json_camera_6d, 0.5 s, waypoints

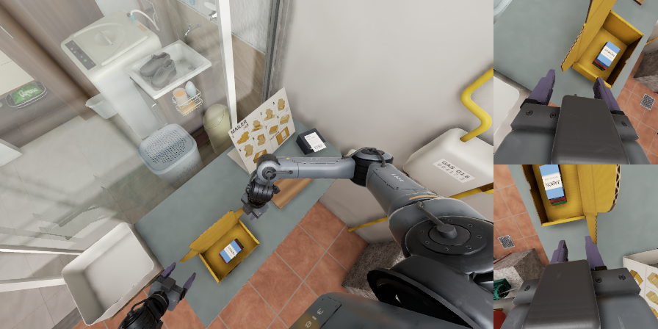R 12 196 793, -17 55 82, -66 -68 33, 36. L -239 403 723, 24 -17 96, 92 36 -17, 76. Base. Camera 1894, 0 -45 -89
{"right": {"position": [0.012, 0.196, 0.793], "rotation": [-0.736, 0.480, -0.478, -0.655, -0.682, 0.325], "gripper": 0.036}, "left": {"position": [-0.239, 0.403, 0.723], "rotation": [0.317, -0.917, -0.241, 0.916, 0.362, -0.172], "gripper": 0.076}, "base": [0.000, 0.000, 0.000]}

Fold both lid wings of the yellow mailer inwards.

{"right": {"position": [-0.010, 0.166, 0.801], "rotation": [-0.727, 0.455, -0.515, -0.657, -0.681, 0.325], "gripper": 0.036}, "left": {"position": [-0.239, 0.402, 0.722], "rotation": [0.320, -0.914, -0.250, 0.915, 0.366, -0.168], "gripper": 0.076}, "base": [0.000, 0.000, 0.000]}
